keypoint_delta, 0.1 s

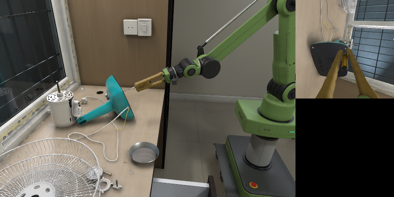R -45 412 915, -93 31 -18, -24 -91 -33, 10. Camera 606, 0 46 89, 100 0 0

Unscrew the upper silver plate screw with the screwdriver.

R498503501497490500504510498
